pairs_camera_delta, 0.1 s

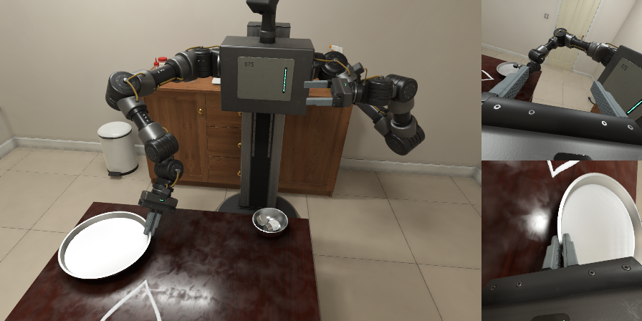R -292 226 1006, -27 95 -12, -79 -29 -53, 7. L 213 -211 981, -99 -1 12, 10 -60 79, 110. Camera 1506, 2 -84 -55

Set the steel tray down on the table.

R: position x=-1 y=+15 z=+9 rotation rx=+0.0 ry=-0.2 rz=+0.9 grip=-7 | L: position x=+1 y=-1 z=-1 rotation rx=+0.0 ry=+0.0 rz=+0.0
